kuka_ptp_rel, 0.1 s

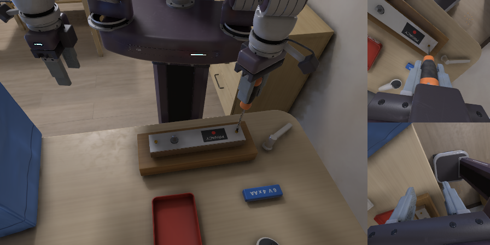R joints 12 -12 28 130 0 35 -104, 277 -237 247, -1 0 -100, -100 -3 1, 52. L joints 2 -9 28 131 0 31 -141, 286 198 233, 0 0 -100, -66 75 0, 30. Torso joints 852. Base. Camera 694 69 621, -62 -4 -79, -9 100 2

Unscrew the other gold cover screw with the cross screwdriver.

L: PTP_REL {A1 -0.05, A2 0.16, A3 0.31, A4 0.06, A5 0.00, A6 -0.53, A7 0.05}
L: GRIP(20.7)
